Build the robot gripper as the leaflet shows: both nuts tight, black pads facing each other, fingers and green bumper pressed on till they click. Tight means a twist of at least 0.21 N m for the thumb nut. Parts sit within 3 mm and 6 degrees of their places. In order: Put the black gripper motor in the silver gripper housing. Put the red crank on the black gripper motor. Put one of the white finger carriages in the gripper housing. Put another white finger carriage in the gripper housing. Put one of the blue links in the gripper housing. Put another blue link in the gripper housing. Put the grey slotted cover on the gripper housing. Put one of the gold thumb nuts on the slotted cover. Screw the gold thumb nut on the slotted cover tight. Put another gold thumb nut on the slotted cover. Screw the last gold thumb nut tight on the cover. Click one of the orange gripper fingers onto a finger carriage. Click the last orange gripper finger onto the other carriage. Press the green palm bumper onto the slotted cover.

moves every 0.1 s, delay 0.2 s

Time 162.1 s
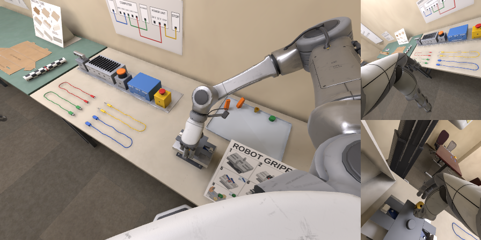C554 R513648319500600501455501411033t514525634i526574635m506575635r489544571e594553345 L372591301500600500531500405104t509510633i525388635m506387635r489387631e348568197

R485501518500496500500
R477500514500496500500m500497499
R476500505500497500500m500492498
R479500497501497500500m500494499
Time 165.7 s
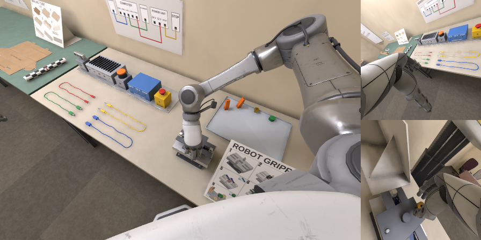C554 R515649321500600501505501400033t514525634i525574635m507574635r489544571e581553350 L372591301500600500531500405104t509510633i525388635m506387635r489387631e348568197

R478500508501496500500
R472500500501496500500
R475500492501496500500m499493499
R484499487501497500500i499495500m499494499
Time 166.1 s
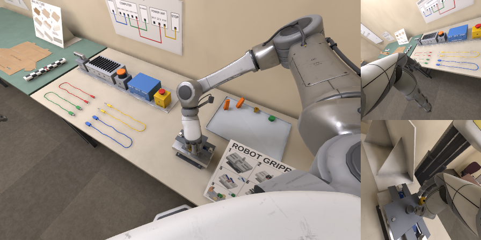C554 R510649325500600500510500401035t515528634i526577635m507581636r489544571e573555353 L372591301500600500531500405104t509510633i525388635m506387635r489387631e348568198

R499499484500497500500i499494500m500499500
R513500485500496501500i500498500
R524500492500496501500
R529499501500496500500i500501500
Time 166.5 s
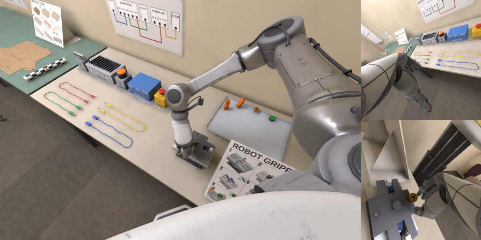C554 R506649320501600500516500401030t515527634i525574636m507573635r489544571e570555353 L372591301500600500531500405104t509510633i525388635m506387635r489387631e349568197

R525500509500496499500
R516500514500497500500t501508499
R501499515500497500500t501504500
R488499513500496500500t500501500
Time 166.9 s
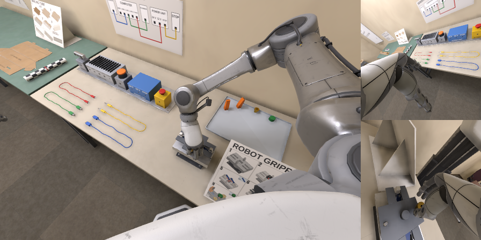C554 R515649321500600501522501402032t514526634i525574636m507574635r489544571e576553352 L372591301500600500531500405104t509510633i525388635m506387635r489387631e348568197

R478500504500496499500t500499500
R473500495500496500500e469503506
R477500488501496500500m499493499
R486499484501497501500i499495499m499494499
